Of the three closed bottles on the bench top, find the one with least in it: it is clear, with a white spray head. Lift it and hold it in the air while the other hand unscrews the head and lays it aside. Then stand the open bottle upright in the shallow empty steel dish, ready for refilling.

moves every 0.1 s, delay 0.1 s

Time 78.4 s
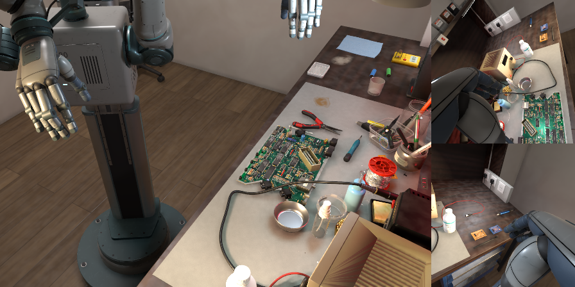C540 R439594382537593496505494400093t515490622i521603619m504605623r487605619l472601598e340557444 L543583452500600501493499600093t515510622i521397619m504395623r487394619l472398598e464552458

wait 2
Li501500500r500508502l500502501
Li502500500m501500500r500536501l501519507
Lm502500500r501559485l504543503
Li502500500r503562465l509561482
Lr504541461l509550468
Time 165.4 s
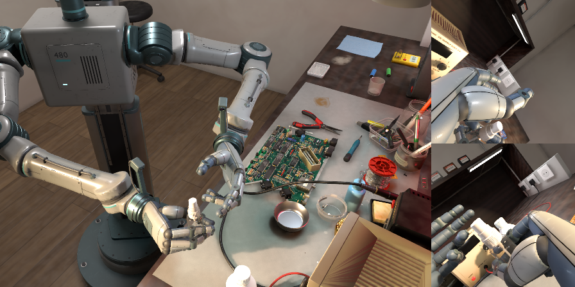C540 R497646358599512504505489401003t514534621i523555621m505548620r492529563l482531556e372641420 L491624363426500433433500574046t569440606i526378609m506381619r486432616l476451594e529629496

Lt485479485i500493493m499489490r500470483l494468487
Lt493496498i500503502m500497497r501488490l500490493
Lt501502502i499520513m500511508r501501501
Lt504505504i498535516m500535517r502521511l503509505
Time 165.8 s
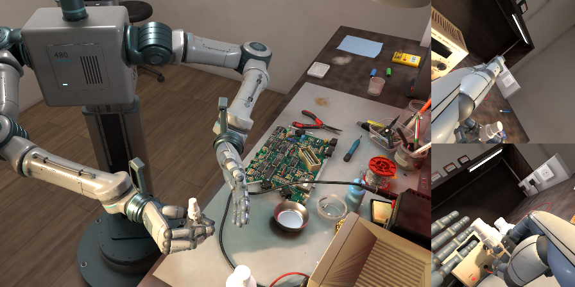C540 R497646358599512504505489401003t514534621i523555621m505548620r492529563l482531556e372641420 L491624363426500433433500574024t558397574i526362595m504353600r483364599l460387589e529629496

Lt505506505i497540511m500545513r503540514l505525509
Rt505513496 Lt505505504i498529504m500537507r503541510l506531508
Lt504503501r502531501l505527503
Lt502501500i500508499m500511499
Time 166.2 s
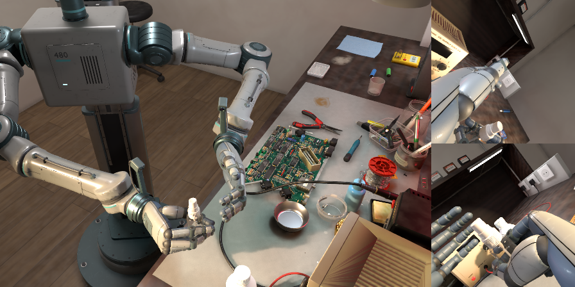C540 R497646358599512504505489401003t515534621i523555621m505548620r492529563l482531556e372641420 L491624363426500433433500574000t562403579i524403611m505396617r486398612l464407597e529629496

Lt501501500l501508499
Li500503499
Le501495500
Le502491501
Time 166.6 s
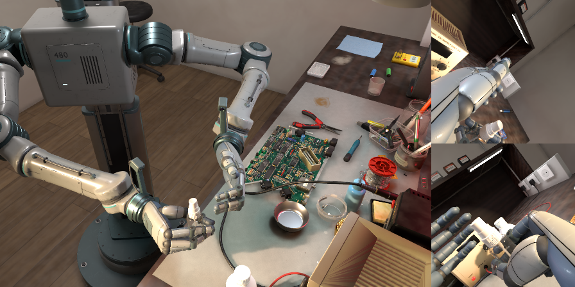C540 R497646358599512504505489401003t516534621i523555621m505548620r492529563l482531556e372641420 L491624363426500433433500574000t564404580i524411610m505407616r487413611l467423596e529629496

L500500500e502490501
Rt502513496 L500499500e501492498
Le501492499
L498500499e501492497
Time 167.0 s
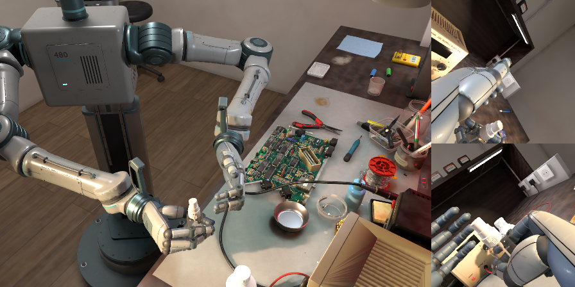C540 R497646358599512504505489401003t516534621i523555621m505548620r492529563l482531556e372641420 L491624363426500433433500574000t565405580i524412610m505407616r487413611l467424596e530625496

R500500501501500500500 L493500494499500501500e502489492
R500500501502500501500 L488500490
R500500500503500502500 L486499487
R499500501503500502500 L485499487
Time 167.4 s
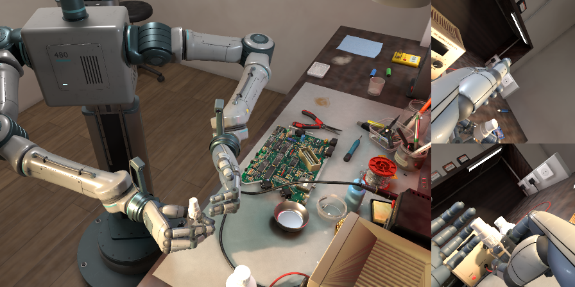C540 R497646359599513504505491401002t515534621i523555621m505548620r492529563l482531556e372638419 L488624360425500433433500575000t565405580i524412610m505407616r487413611l467424596e531617490

R499500501503500501500 L486499488e498465478
R499500501503500501500 L486500489500500500500e496474479
R500500501502500501500 L488501490
R500500500501500501500 L490500491
